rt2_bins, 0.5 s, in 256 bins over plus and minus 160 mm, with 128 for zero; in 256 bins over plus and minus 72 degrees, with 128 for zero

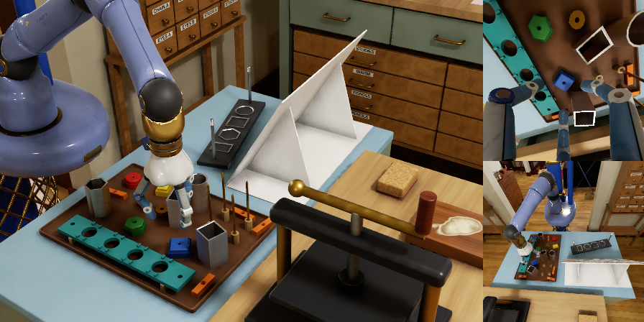R 606 -103 901, -1 0 -100, 80 59 -1, 64, tips 0 -42 147, 33 20 147, -33 19 147. Base. Camera 1264 -802 1660, -48 68 -56, 83 56 -3

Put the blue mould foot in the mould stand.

0 131 127 94 128 128 126 142 128 131 129 133 130 129 124 130 129 128 128 128
